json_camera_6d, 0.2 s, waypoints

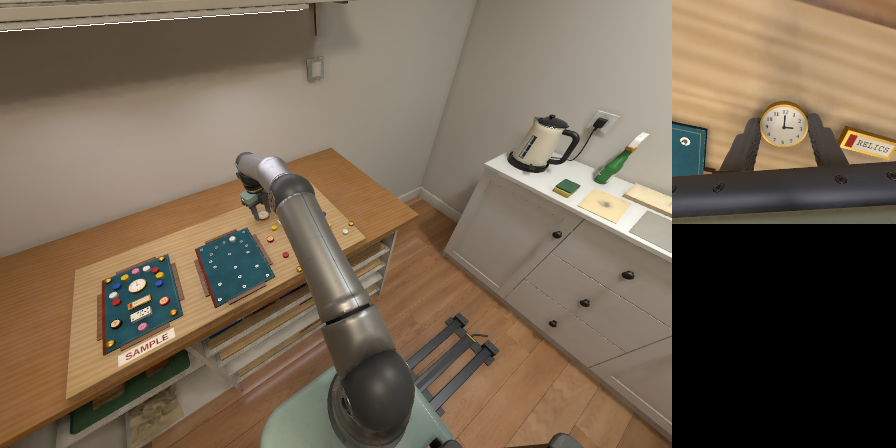R -289 -41 973, 0 70 72, 61 -57 55, 46. Base. Camera 700, 0 -70 -72
{"arm": {"position": [-0.289, -0.041, 0.973], "rotation": [-0.796, -0.434, 0.422, 0.606, -0.571, 0.555], "gripper": 0.046}, "base": [0.000, 0.000, 0.000]}

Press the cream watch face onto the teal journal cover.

{"arm": {"position": [-0.290, -0.057, 0.953], "rotation": [-0.796, -0.434, 0.422, 0.606, -0.570, 0.555], "gripper": 0.036}, "base": [0.000, 0.000, 0.000]}
